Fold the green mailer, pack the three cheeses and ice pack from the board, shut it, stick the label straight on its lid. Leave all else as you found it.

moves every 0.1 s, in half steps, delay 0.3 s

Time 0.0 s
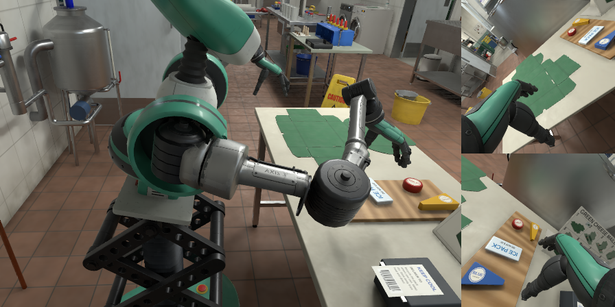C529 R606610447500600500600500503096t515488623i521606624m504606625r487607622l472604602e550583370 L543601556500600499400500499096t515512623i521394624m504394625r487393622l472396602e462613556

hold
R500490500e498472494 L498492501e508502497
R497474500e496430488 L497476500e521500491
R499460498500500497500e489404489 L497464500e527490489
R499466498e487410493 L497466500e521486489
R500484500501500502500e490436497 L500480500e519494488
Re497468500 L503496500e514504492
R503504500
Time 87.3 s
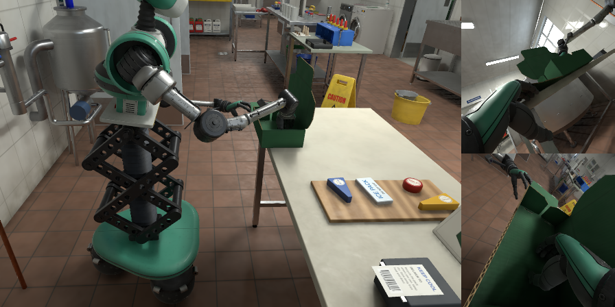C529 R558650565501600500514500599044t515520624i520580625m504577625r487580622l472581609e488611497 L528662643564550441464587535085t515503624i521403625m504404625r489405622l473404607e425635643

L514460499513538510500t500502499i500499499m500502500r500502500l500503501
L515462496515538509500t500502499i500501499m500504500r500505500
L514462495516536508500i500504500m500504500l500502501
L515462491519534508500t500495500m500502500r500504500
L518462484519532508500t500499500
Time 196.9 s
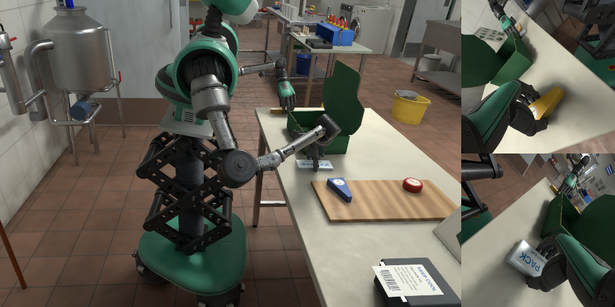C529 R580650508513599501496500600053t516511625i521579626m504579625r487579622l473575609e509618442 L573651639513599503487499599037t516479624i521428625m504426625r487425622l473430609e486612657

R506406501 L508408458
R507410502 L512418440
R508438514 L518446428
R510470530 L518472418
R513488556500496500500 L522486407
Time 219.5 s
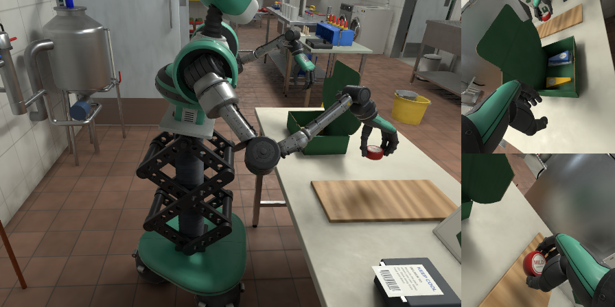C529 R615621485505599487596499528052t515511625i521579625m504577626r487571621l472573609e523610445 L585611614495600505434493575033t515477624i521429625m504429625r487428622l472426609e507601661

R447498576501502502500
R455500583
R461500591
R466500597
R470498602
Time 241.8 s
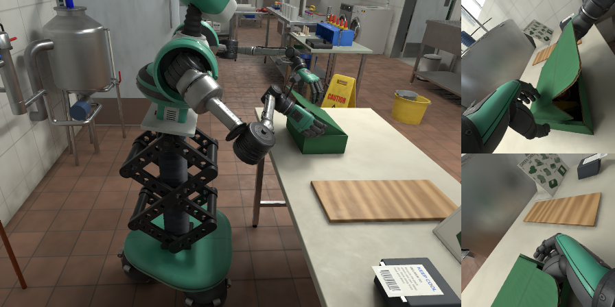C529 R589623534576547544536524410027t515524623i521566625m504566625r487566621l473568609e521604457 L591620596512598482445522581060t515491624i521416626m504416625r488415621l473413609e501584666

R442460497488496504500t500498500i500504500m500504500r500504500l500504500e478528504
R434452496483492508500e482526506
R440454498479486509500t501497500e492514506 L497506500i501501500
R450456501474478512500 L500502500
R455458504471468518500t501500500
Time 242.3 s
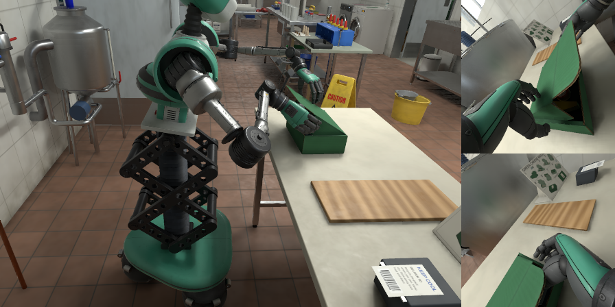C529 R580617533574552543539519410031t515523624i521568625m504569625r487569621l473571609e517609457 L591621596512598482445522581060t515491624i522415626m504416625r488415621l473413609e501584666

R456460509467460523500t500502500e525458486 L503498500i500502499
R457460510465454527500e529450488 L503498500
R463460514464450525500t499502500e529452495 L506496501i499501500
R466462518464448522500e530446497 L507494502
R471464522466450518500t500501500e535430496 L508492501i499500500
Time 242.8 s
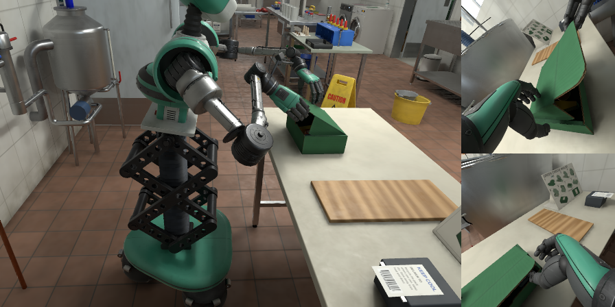C529 R566607535550574545563505422032t515523624i521569625m504570625r487570621l473572609e521603455 L592621596511598483445521581060t515491624i522417625m504416625r488415621l473413609e502584666

R477464523467452513500e534418494 L508492501i499500500
R486466524472458504500e526418495 L508492501
R492466529477462493500e522424499 L508492501
R499466544482466476500e524444514 L508492501
R506466561485468464500e527464532 L508492501
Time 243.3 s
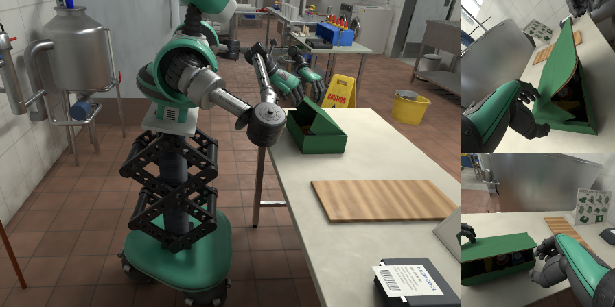C529 R559598540521591535589496455031t515524624i521569625m504570625r487570621l473572609e529585454 L594619596511598483445521581060t515491624i521416625m504416625r488415621l473413609e504584665

R513466579488470451500e531474550 L508490501i500499500
R517466591489472443500e531474560 L508490501
R516468599491472439500e529476564 L506494501
R517470601494472439500e523490563 L506494501
R519474594494476444500 L506494501
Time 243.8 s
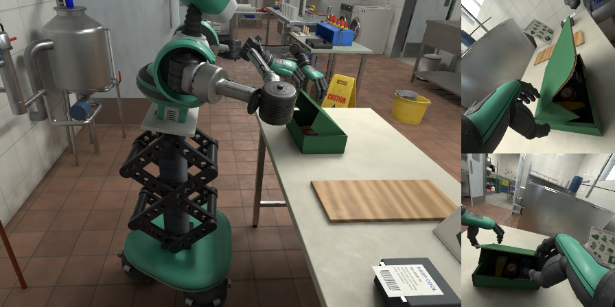C529 R562590556543585529590460484030t515524624i521570625m504570625r487570621l473572609e536574464 L596617596511598483445520581060t515491624i521416625m504416625r488415621l473413609e505583664

R519480584495478448500 L506494501
R516484566497482457500
R509488548500486470500 L502498499
R504492525501494484500 L502498499
R500498507501498494500e501492504
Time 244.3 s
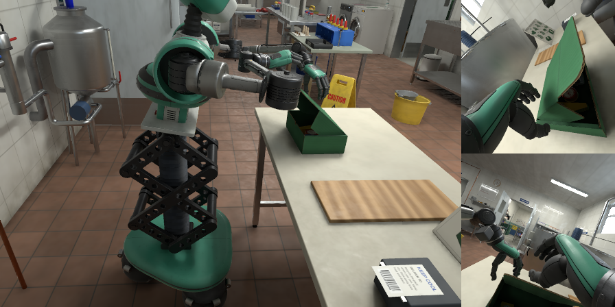C529 R568582579571560537563423504030t515524624i521570625m504570625r487570621l473572609e541571478 L597616597511598483445520581060t515491624i521416625m504416625r488415621l473413609e506583663

Re500492500
hold
hold
hold
R477532500501500484500
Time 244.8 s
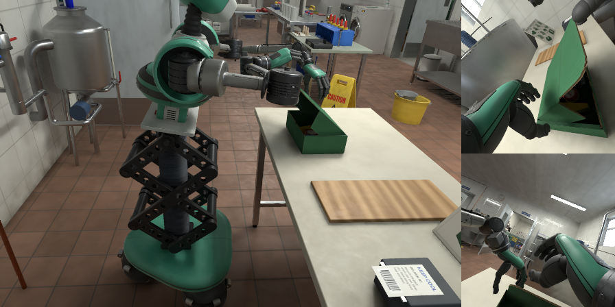C529 R568581582574555539557418506030t515524624i521570625m504570625r487570621l473572609e541570480 L598616597511598483445521581060t515491624i521416625m504416625r488415621l473413609e507583663

R456566499504502469500
R460574501505502464500e501542534
R484560502503500468500e498540524
R518542504500500474500e495540506
R541532504501500482500t500502500i500498500m500498500r500497500l500497500e493530498
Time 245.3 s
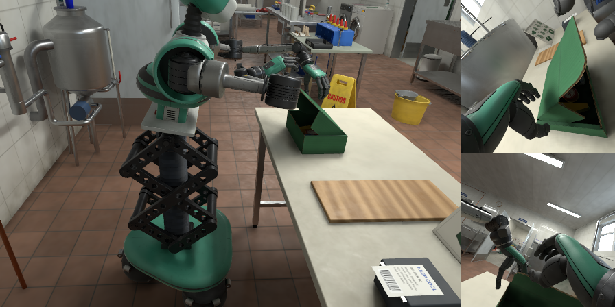C529 R562591582583541539543410504030t515524624i521570625m504570625r487570621l473572609e541576484 L598616597511598483445520581060t515491624i521416625m504416625r488415621l473413609e507583663

R542522503t500505500i500495500m500496500r500495500l500495500e496512498
R528518501502500496500m500496500r500495500e498504501 L503502500
R513512500t500504500i500495500m500496500r500495500l500495500 L524516504
R504506502500500497500t500504500i500495500m500496500r500495500l500496500 L549530508
R500504500500500493500t500504500i500495500m500496500r500495500l499496500 L567552509499502498500
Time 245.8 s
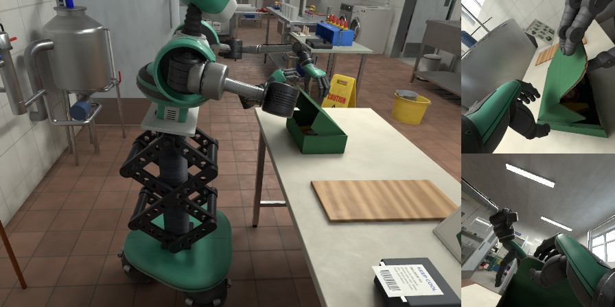C529 R570599583588528539529404503023t515528624i521566625m504566625r487566622l473568609e540582485 L598616597511598483445520581060t515491624i521416625m504416625r488415621l473413609e507583663

R499504498501500489500t500504500i500495500m500496500r500495500l499496500e496518498 L575566508
R497504500502500486500t500504500i500495500m500496500r500495500l500496500 L563574507
R497504500501500484500t500504500i500495500m500496500r500495500l500495500e494524499 L545576503
R497502500501500482500t500504500i500495500m500496500r500495500l500495500 L517566502
R500502500503500480500t500504500i500499500m500496500r500495500l500495500e493524500 L494552499e494514499
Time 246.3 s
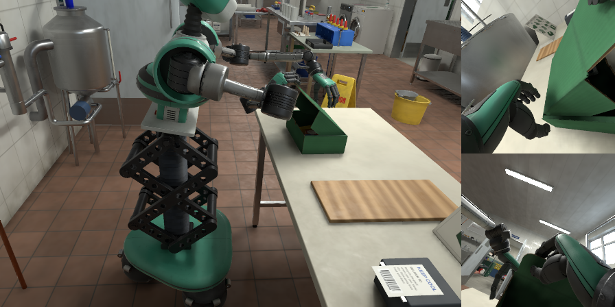C529 R570600583589521539522402502010t515534624i521558626m504560625r487558622l472561609e540585485 L613630599511598482446521582060t515491624i521416625m504416625r488415621l473413609e517589652

R504498502503500478500t499505500m500495500r500496500l500495500e492526499 L486526501
R508494501502500476500t500500499m500495500e489530496 L487510500
R511492501502500473500t500500499m500495500l501500500e489528499
R513496500504500469500t502519493i499489496m500498498r500498500l501499500e488528501
R510506500504500466500t504536484i499481492m500495496l501498499e486534508
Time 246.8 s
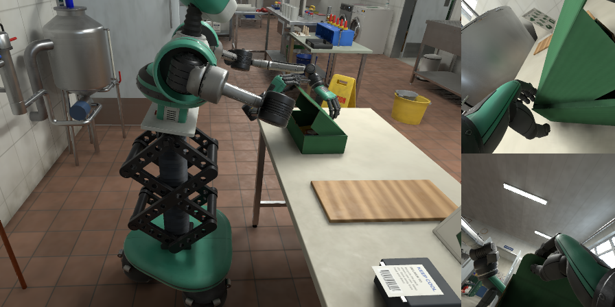C529 R571599583592504540504400501005t515536625i521557626m504553625r487551622l472555609e538591485 L613641599512598483446521582060t515491624i521416625m504416625r488415621l473413609e517593650

R507516500504500469500t506546474i499475488m501492494e483538511
R503526500t505543475l501496499e482538506
R500532500502500496500l500497499e485530504 Li501501500
R500536497500500510500t505540476m500490494r501494497
R503538498499500518500t505537478m499488494r502492496l500497499 Li501502500
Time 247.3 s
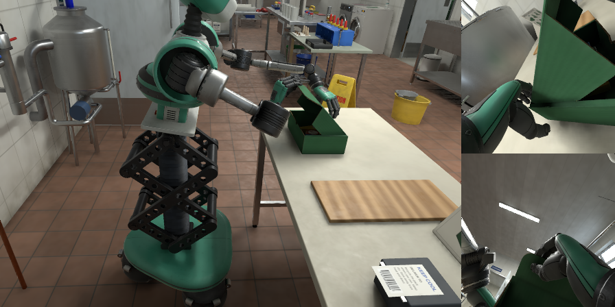C529 R573600584590481540480402499000t516540624i520555625m505552624r487550622l473555609e534600486 L614641599512598483446521582061t515491624i520414625m504416625r488415621l473413609e517593650

R509538498500500523500
R513536497500500523500t504535479m500487493r502490495 Li502504501
R516526498499502516500t505536477m503490494r501492496l501498499 Li503506501
Li503508501
Li503509501
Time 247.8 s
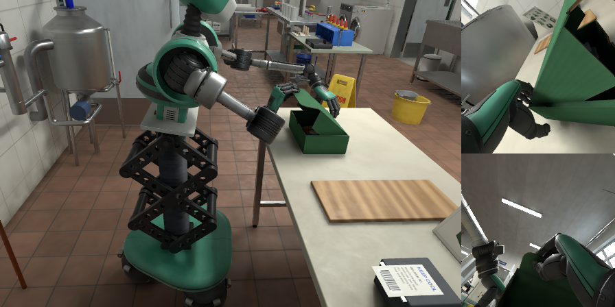C529 R571608584591493541492400500000t516543623i520555625m502554625r487553623l472555609e532604485 L614641599512598483445521581062t515491624i518411625m504416625r488415621l473413609e517593650

hold
Li504510500
Rt504534480i500478490m500489495r502492496l500499500 Li504510500
R520500500502502496500t503531483i500481491m500491496 Li504511500
R524490502503506488500t503528485i500482492r501493497 Li505510500
R525486503502506486500t503526487i500483493m500492497r501494497 Li505511500
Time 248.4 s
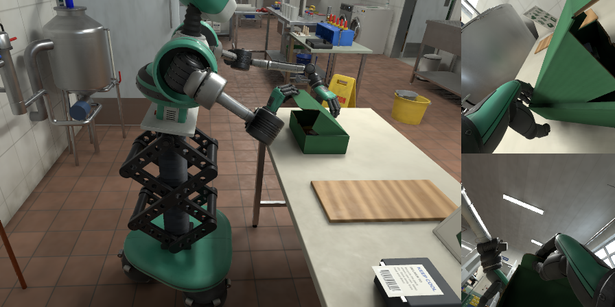C529 R571609584592495540494400500000t516543623i520555625m505555625r487554623l473555609e531605485 L614640599512598483444520581061t515491624i518413625m504416625r488415621l473413609e517593650

R528488504501504492500t502524488i501484493
R532492503t502523489 Li505511500
R535500503501502504500t501521490r501494498
R530510502501502512500i497484493r500495498
R521518501499500516500m501492496
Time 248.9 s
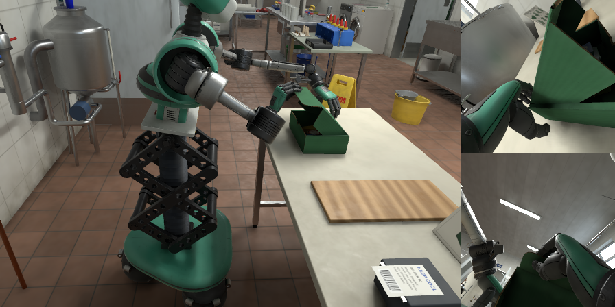C529 R575605584592485537484401500000t517544622i522556626m504555625r488554623l473556609e532604488 L614640599512598483444521581060t515491624i520415625m504416625r488415621l473413609e517593650

R516522501501500517500i497487494r501493497e500500500
R513522500501500517500t502523489i499488495
Li502507500
R510516500i500487494m500491496r501493497
R512516499499500508500
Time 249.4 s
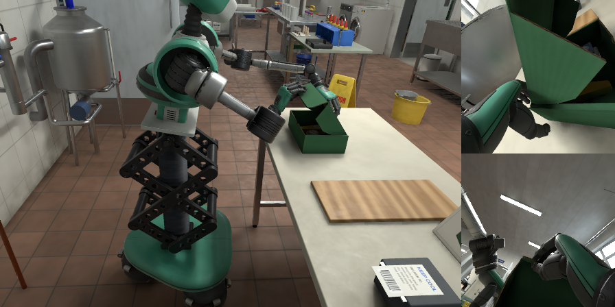C529 R579607584593492537491400499000t516541624i520554625m505557625r487557623l473555609e532604488 L614640599512598483445521581059t515491624i522417625m504416625r488415621l473413609e517593650

hold
Li502507500
R510514500t502517493i498490497m500492498r500495498l500499500
R509520498500498510500t500506498i499497499m500497499r500498499
R505528496499498511500t500499500i501500500m500501500r500501500l500501500
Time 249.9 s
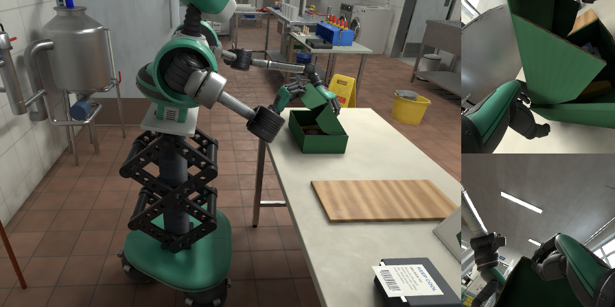C529 R578608584593493536493400500000t516541623i522554625m505558625r488558623l473555609e532604488 L614640599512598483445521581060t515491624i522416625m504416625r488415621l473413609e517593650

R502534493500500513500t500499500i501501500 Li502506500
R500534493500500513500t500499499i500501499m500500499r500500499l500502500
R500532493500500513500t501500499i500501499m500499499r500499499l500502500 L493502498
R501532494500500513500t501497499i500504499m500501498r500502499l499506500
R506532495501500514500t501490500i500511500m500505498r500504498l500509500
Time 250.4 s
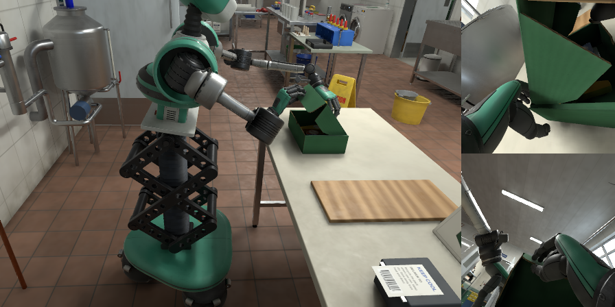C529 R577612584593497537497400500011t515536625i522558626m505565627r488565624l473558610e531606487 L614640599512598483445521581060t515491624i521417625m504416625r488415621l473413609e517593650

R510530497499500516500t501486499i499513500m499507497r500504497l499513500 Li502505500
R513526497499500516500t500486500i499509501r500502497l500511500 Li501504500
R513524497501500517500t499495500i499503500r500498497
R516522498499500518500t499501501r499494498 Li501503500
R517520499499498518500m499499500r499492499e502494496
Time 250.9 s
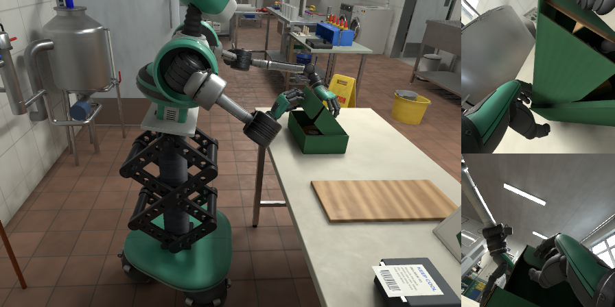C529 R577619583593505537506400501037t516521624i522571625m504576624r488579622l473572610e529608487 L614640599512598483445521581059t515491624i522418625m504416625r488415621l473413609e517593650

R517514499499498518500m500497501
R517510499499500518500m500496501r500492500 Li501502500
R513508500501500514500
R507504500500500507500r500496501 Li501501500
Rm500498501r500500501
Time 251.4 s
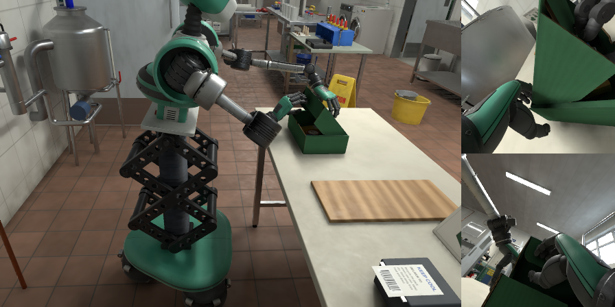C529 R581623583591518537519402502035t515522625i521571625m504573625r488572620l473574610e529608486 L614640599512598483445521581059t515491624i522418625m504416625r488415621l473413609e517593650

Rr500503501
R497496500500500500500 Li501501500
R489488499500500497500r500504501
R472472499501500494500
R454458500t500498500i500502501m500502500r500505501l500502500 Li501500500
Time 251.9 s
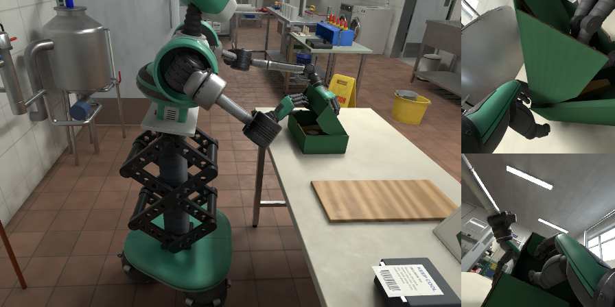C529 R581624583591521537522402502034t515522625i521571625m504571626r488570621l473574610e529608485 L614640599512598483446521581059t515491624i521417625m504416625r488415621l473413609e517593650

R444446503499502508500t500497500i500503501m500504500l500503500e504492489 Li500499500
R446442506497506522500i500503500r500502500e506492495
R465442507496508531500e506494501
R485448507496508534500e505494506
R498450504496508534500e507490510 Li500499500
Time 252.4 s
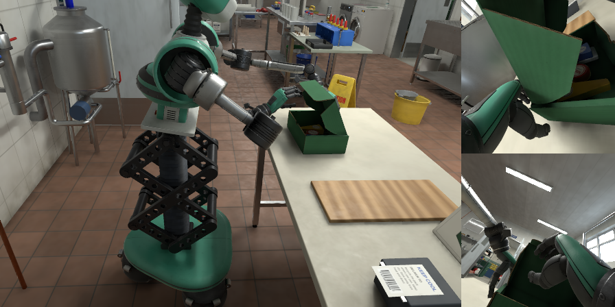C529 R571613583590526535527404502039t515520625i521574626m504574626r488575622l473577610e530606483 L613641599512598483446521581060t515491624i521417625m504416625r488415621l473413609e517593651

R501452502496506534500e507488512
R506456501494506532500e509488515
R508458501494506532500
R514464502493506533500
R520466503492506536500
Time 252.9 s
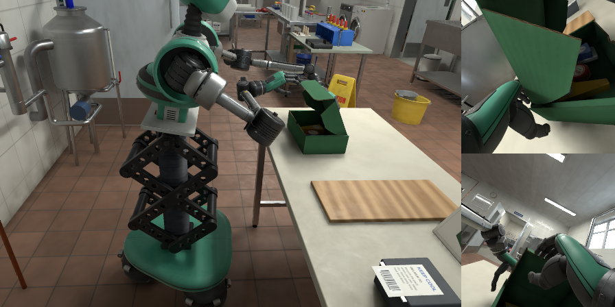C529 R569602584580553527555416504040t515520625i521575625m504575626r488575622l473577610e532604486 L613641599512598483446521582060t515491624i521416625m504416625r488415621l473413609e517593651

R530470502492506536500
R538472503492506536500
R535478503493506530500e512476529
R528484504494504522500
R516490501497502512500
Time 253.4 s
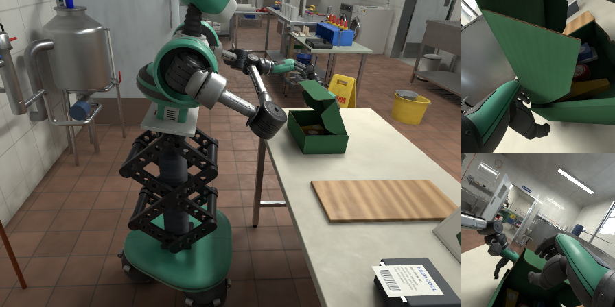C529 R575594585560578519578438505040t515520625i521575625m504575626r488575622l473577610e534601493 L613641599512598483446521582060t515491624i521416625m504416625r488415621l473413609e517593651

hold
hold
hold
R508490497495498514500
R516482495490498530500 Li499500500
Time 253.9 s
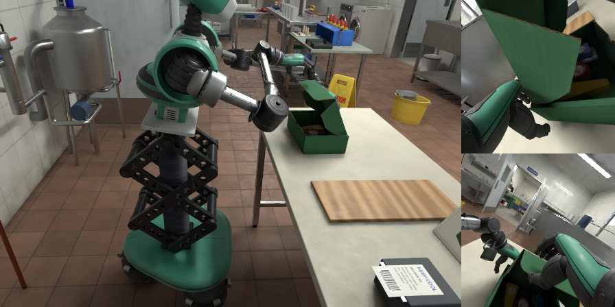C529 R578592585551584516585447505040t515520625i521575625m504575626r488575622l473577610e536598497 L613641599512598483446521582060t515491624i521416625m504416625r488415621l473413609e517593651

R528482496490498533500
R534494499492498526500
R536510500497500515500
R531524501 Li501500500
R518538501500500497500
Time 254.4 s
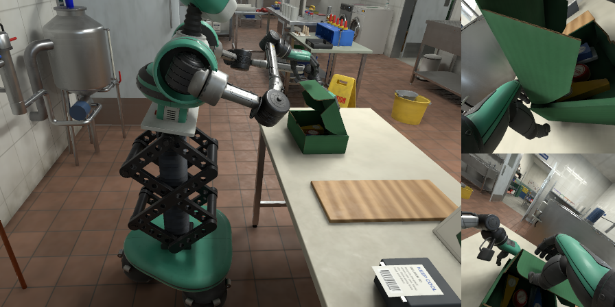C529 R583590584533594511594466509040t515519625i521575625m504575626r488575622l473577610e537594501 L613641599512598483446521582060t515491624i520415625m504416625r488415621l473413609e517593651

R506546501501500494500
R494550499503500490500e492526476
R492550499505498486500
R490562497505498486500
R490568497505498484500t501501499m500510504 Li501501500
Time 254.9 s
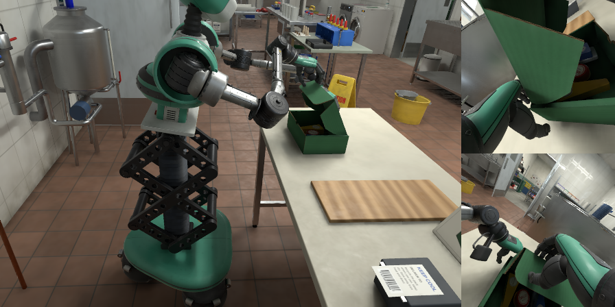C529 R586598584535593511593464509039t515519625i521575625m504570623r488575622l473577610e536597499 L613641599512598483446521582060t515491624i521415625m504416625r488415621l473413609e517593650

R488574497505498484500m500516507 Li501502500
R488572497505498484500m500522510
R491562495503500488500m500526511 Li503505501
R496550495504498492500t500501500m500531512 Li505507501
R505534496502500496500m500534512e492506483 Li505508501
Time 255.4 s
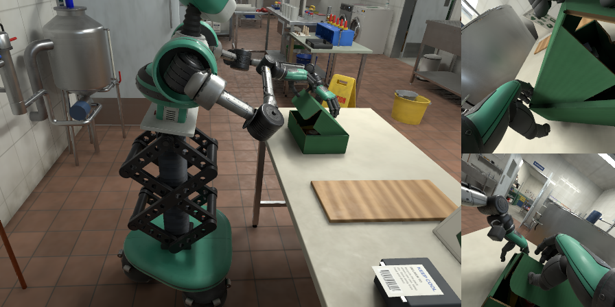C529 R581610584549586516586449509032t515519624i521575625m505557616r488575622l473577610e531606492 L614641599512598483445521581062t515491624i517411625m504416625r488415621l473413609e517593650

R513522497502500499500m500538512e498500491 Li506509501
Rt499502500m500503500
R503502498m500487497
Rt500503500m499485497 Li502505500
Rt500504500m500492498
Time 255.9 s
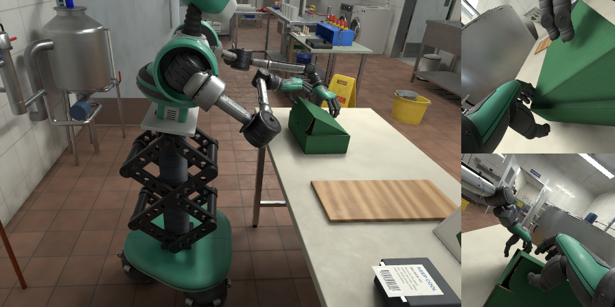C529 R580617584553583518583446508050t515518624i521575625m505590628r488575622l473577610e529609489 L614640599512598482445521581060t515491624i522416626m504416625r488415621l473413609e517593650

hold
Li501504500
Rt500504500m500499500
hold
R497504500503500490500t499505500 Li501503500
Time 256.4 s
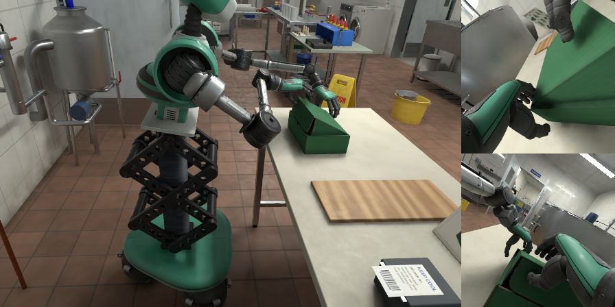C529 R580617584552583518584446508042t515518624i521575625m504575625r488575622l473577610e529609489 L614640599512598482445521581060t515491624i522417626m504416625r488415621l473413609e517593650

R484514499506496475500
R480520500508494468500
R487520500508494471500
R501514502506496478500
R511512501505498484500t501499500
R514508499503500490500t501499501e502496496 Li501502499
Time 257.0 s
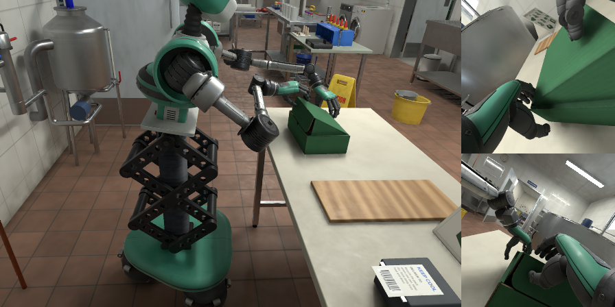C529 R577619584564573523574433508037t514522624i521575625m504574625r488575622l473577610e526612485 L614640599512598482445521581060t515491624i521417626m504416625r488415621l473413609e517593650

R510504500t501498501
R506500501500500497500 Li501502500
Rt500498500
hold
R504502499499502508500
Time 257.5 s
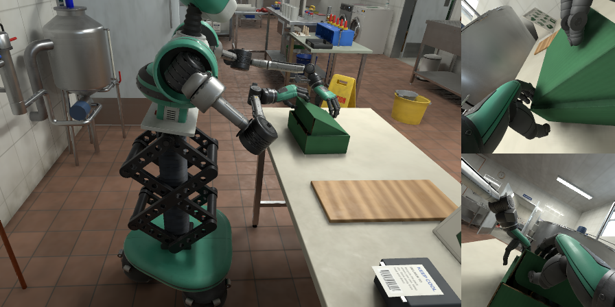C529 R579620584570566526567426507039t515521625i521575625m504574625r488575622l473577610e526612484 L614640599512598483445521581060t515491624i521416625m504416625r488415621l473413609e517593650

R507508500494504522500 Li501502500
R506514501492504529500
R500522500493504523500
R493522500493504518500
R490514500492504516500t500502499i500499500r500499500 Li500501500
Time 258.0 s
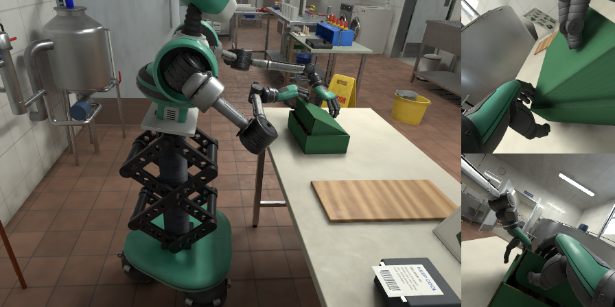C529 R580622584564573523574433508041t516519625i521575625m504575625r488575622l473577610e527612486 L614640599512598482446521581060t515491624i521416625m504416625r488415621l473413609e517593651

R490504500487506520500t500504499e510492523
R488496501482510526500t500508499i500497500m500498500l499497500e514486535
R490492503482510532500t500508499i500495499m500497499l499495500e513484543
R492492503486506534500t500507499r500498500 Li501500501
R496496501490504536500t500505499 Li500499500
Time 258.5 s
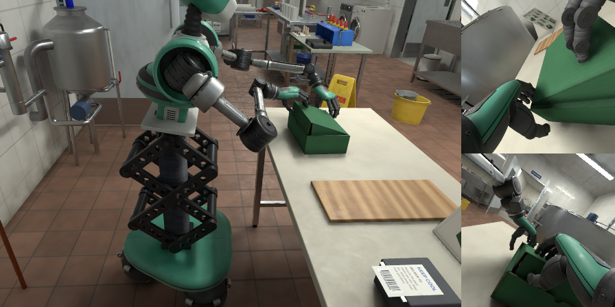C529 R577625584551585514585448510043t515518624i521575626m504577625r488575622l473577610e528611491 L613641599512598482446521581060t515491624i521417625m504416625r488415621l473413609e517593651

R497500500492502536500m500497500l500498500
R500504500494500538500t500494501i500501500m500498500r500501500l500505500
R500508500497500538500
R502518499498500540500i499502501m499498500
R503532500496500541500e508482514
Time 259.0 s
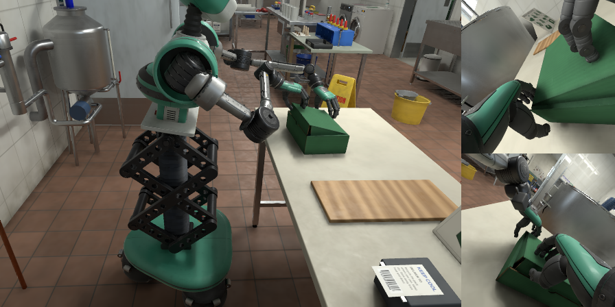C529 R575625584522597502597478510033t515526623i521573625m504575625r488573622l472572610e529608500 L613641599512598483446521582060t515491624i521416625m504416625r488415621l473413609e517593651

R503532500496500531500e515476506
R502518499498500517500t500499500i500499500
R499508498
Rm501501500
R497488500500500497500i501499499
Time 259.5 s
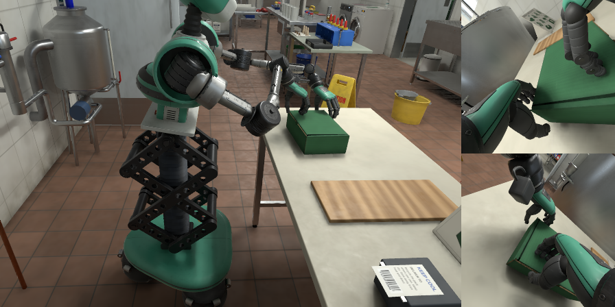C529 R574630584491600499599509511039t515520624i520575626m503574625r488574622l472577610e531605503 L613641599512598483446521582060t515491624i521416625m504416625r488415621l473413609e517593650

R497462500501500494500e510484500
R500454500501500494500e516474498
R500472500e510480497
hold
hold
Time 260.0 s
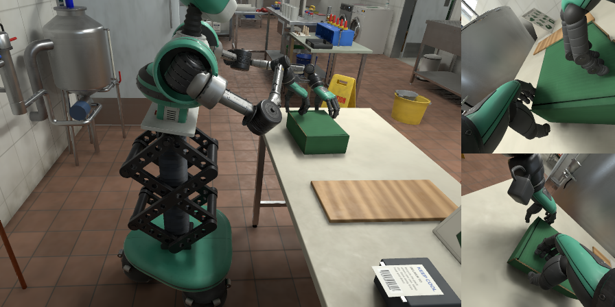C529 R574626584492600499599508511040t515519624i522574625m504575625r488574622l472577610e533602503 L613641599512598483446521582060t515491624i521416625m504416625r488415621l473413609e517593651

hold
Rt500499500i499502501m500499500
Rt500492501i498510502m500491496r500495498l501498499
Rt499481502i496520502m500476479r500480487l503484496
Rt500474499i495523499m501471459r502469467l506467481
Rt501477497i496520496m502481460r503473454l505467464
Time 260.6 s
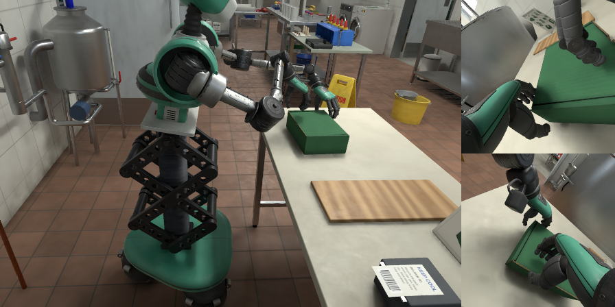C529 R574624584492600499599508511041t515519624i521576625m504574625r488574622l472577610e533601503 L613641599512598483446521582060t515491624i521416625m504416625r488415621l473413609e517593650

Rt501486497m501494477r502488462l502481460
Rm500498492r501498479l500495472
Rm500500495r500500493l501499489
Rm500500495r500500497l501500495
hold
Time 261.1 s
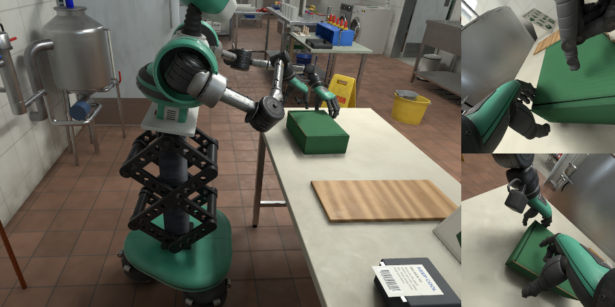C529 R574624584492600499599508511071t515488623i516605624m506543579r490540571l478539568e533601503 L613641599512598483446521582060t515491624i521416625m504416625r488415621l473413609e517593650

hold
Rl500500499
R499490486501500494500t500505501i500488502 L501482502
R500470457502498486500t500511501i500482502e511490449 L508446504500496500500
R501456429504496479500t499512501i499483501e514480413 L512420506
